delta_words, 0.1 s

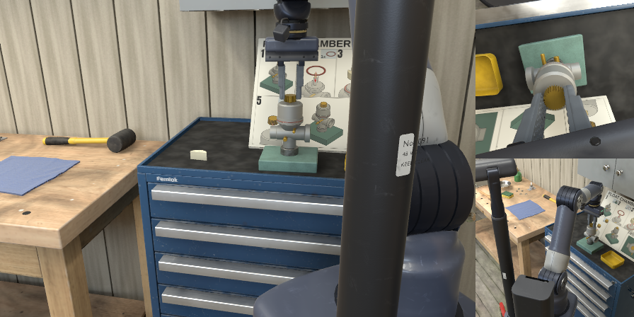R 112 199 968, 0 100 1, -100 0 7, 25. Base. Camera 366, -1 34 94, 100 2 0

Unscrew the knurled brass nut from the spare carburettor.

R right 1 down 1 away 1 tipaway 0 open 15
